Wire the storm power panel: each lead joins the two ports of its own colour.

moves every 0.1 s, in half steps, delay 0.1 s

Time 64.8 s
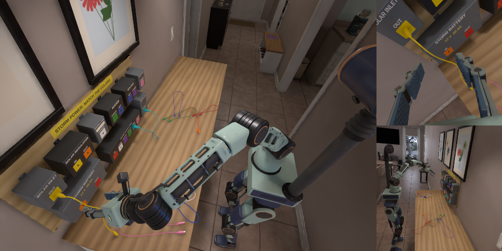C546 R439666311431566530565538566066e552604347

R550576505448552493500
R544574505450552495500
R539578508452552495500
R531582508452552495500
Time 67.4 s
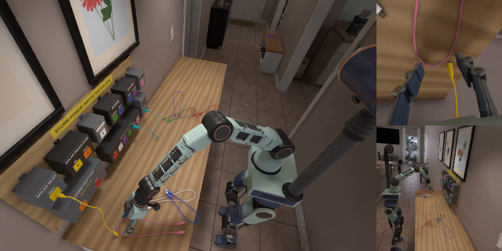C546 R444738318459589479531492405066e532621365

hold
R497506482490504507464
R490512467481506511500
R480514469484504509500
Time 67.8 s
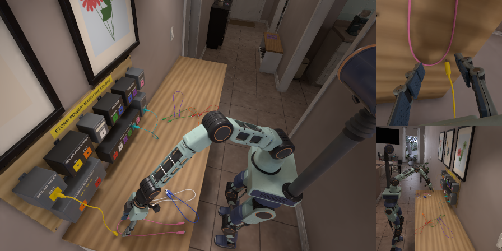C546 R443739314454585474529487405053e532622364

R469508482
R469504488498500502500
R480504493
R490502497
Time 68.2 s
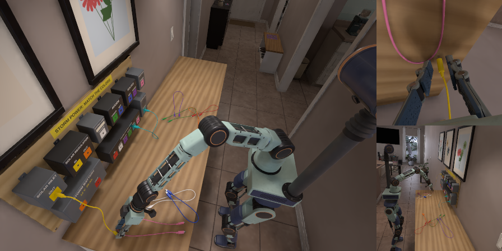C546 R437740311452583472529485406030e529628364

hold
hold
R500498502500500500470
hold
R500500500
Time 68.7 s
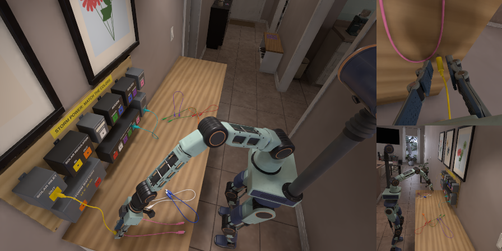C546 R436740311452583472529485406022e529628364

hold
hold
hold
R500496500
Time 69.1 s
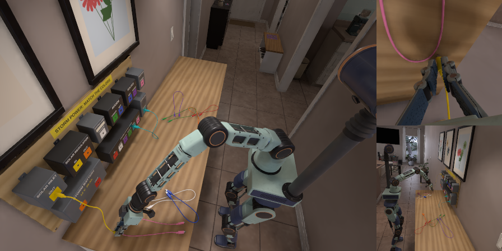C546 R436740311452583472529485406010e529628364

R496472500502498500500
R492444502504496502500
R492434508512486505500
R495442514523476509500
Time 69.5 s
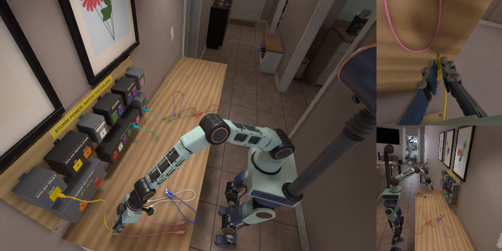C546 R435731311452584473534490407010e531623365

R495446518531468510500
R499448520535464512500
R499446522537464514500
R499446522537464514500
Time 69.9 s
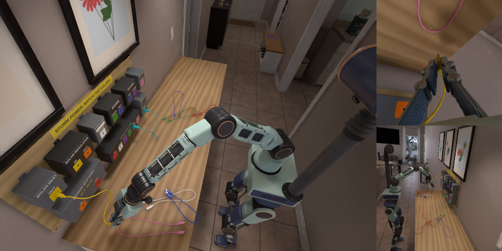C546 R435718316450585482557517420010e536615365

R497448518535464512500
R497448518535464512500
R497448520535464512500
R499446520535464512500
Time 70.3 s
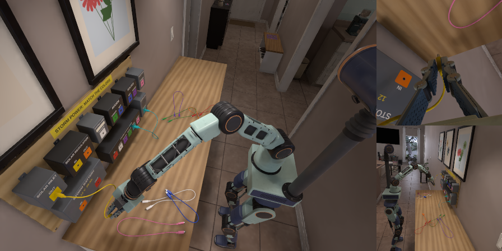C546 R434708320446584489572539443010e539610365

R499448520535464512500e521472509
R497446520537464514500e521472509
R497446522537464514500e522472507
R497446520535464514500
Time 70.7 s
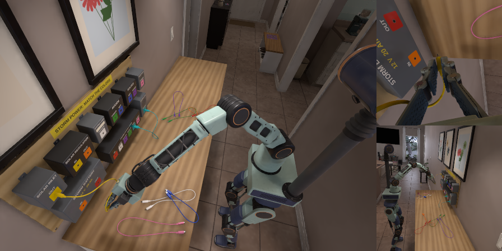C546 R434695325439579496579559483010e545602367

R499448520535464512500
R497446520535464512500
R497446520535464512500
R497446520535464514500
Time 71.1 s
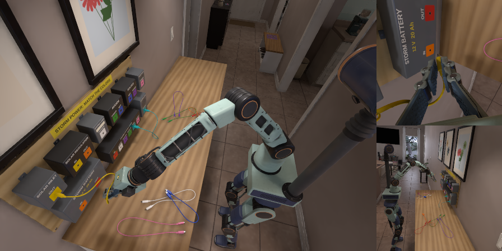C546 R434683330433574499572566521010e550596370

R499446520537464514500
R499446520537464512500
R497448518535464512500
R497446520535462514500
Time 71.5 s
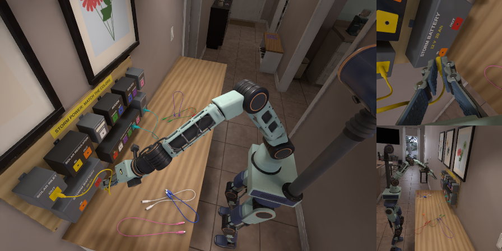C546 R433671334426567498554561557010e556591373

R499446520535462514500
R497448520533466512500
R485454519529470510500
R471466522525476509500
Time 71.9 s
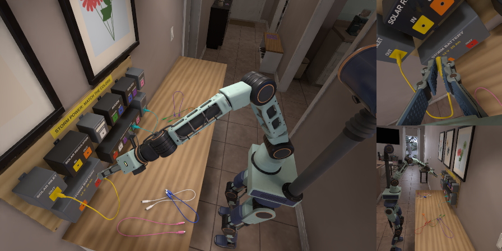C546 R432660338421561494530548583010e561587379

R447478523514484505500
R433492520504494502500
R453500513500498502500
R484500503
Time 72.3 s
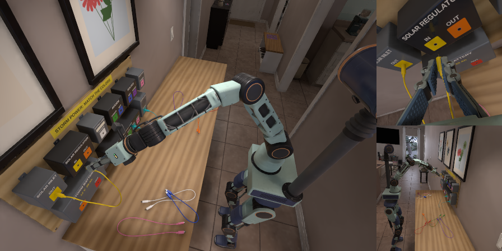C546 R421657342420560492523542588010e555592383

hold
hold
hold
hold
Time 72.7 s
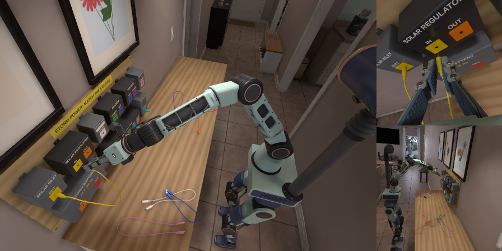C546 R421657342420559492522543588010e553593383

hold
hold
R488502503
R478504505500498500500
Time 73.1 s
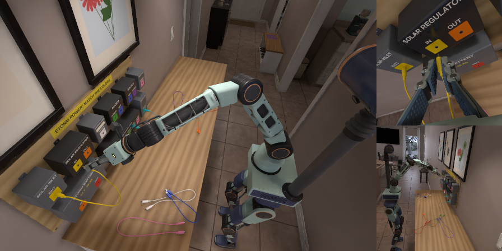C546 R420657342420559492522543588010e553593383

R478504505
R486500505500498502500
R488498503
R486498505
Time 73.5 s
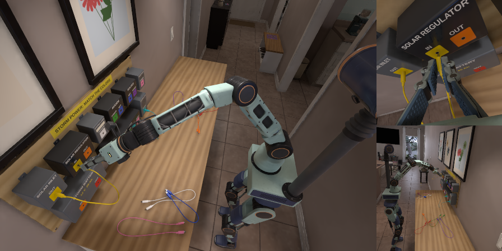C546 R416657343420559491521543588010e550595384

R484500505
R480500507
R478500507
R474500509
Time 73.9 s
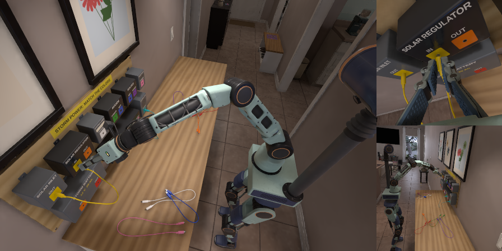C546 R415657343421560490521542588010e548598385

R474500509
hold
hold
hold
R486498509
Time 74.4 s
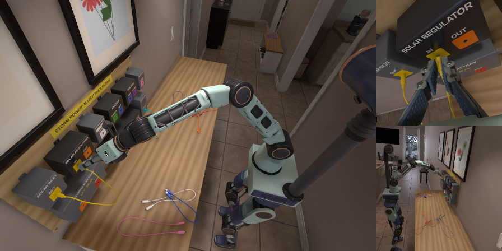C546 R415658343421560490521542588010e547599386

R492498506
R494498506
hold
R486498509
